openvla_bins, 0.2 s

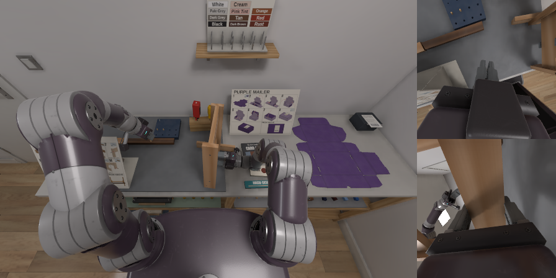R 20 104 860, -99 -11 9, 0 65 76, 70. L -270 -12 742, 17 29 94, 88 39 -28, 6. Base. Head -1 53. Camera 866, 0 -60 -80

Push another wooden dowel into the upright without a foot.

132 122 118 108 120 122 162 128 128 128 128 128 128 1 128 128 128 128 128
